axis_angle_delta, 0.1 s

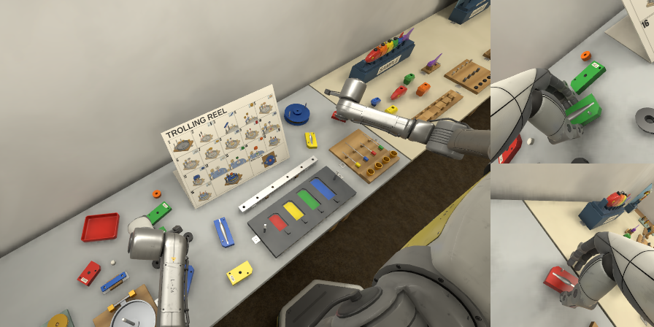R 646 -496 38, 0 0 -100, 43 -90 0, 50, tips 13 18 134, 26 84 136, 6 84 135, -11 43 72. L 632 416 31, 0 0 -100, -100 -1 0, 34, tips 14 -25 134, 25 -75 135, 7 -75 135, -11 -47 60. Base. Camera 157 392 952, 47 -35 -81, -60 -80 -1

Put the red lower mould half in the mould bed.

right position: 0.0 -0.1 -1.4; rotation: -0.50 0.87 -0.04 0.6; gripper: 4.0; thumb: 0.1 0.5 0.0; index: 0.0 -0.5 0.0; middle: 0.0 -0.5 0.0; ring: -0.1 0.0 0.0
left position: -0.2 -0.4 4.1; rotation: 0.00 0.03 -1.00 2.6; gripper: 1.9; thumb: 0.2 -2.3 -0.6; index: -0.1 1.3 -0.3; middle: 0.0 1.1 -0.3; ring: 0.0 0.1 0.0
base: 0.0 0.0 0.0
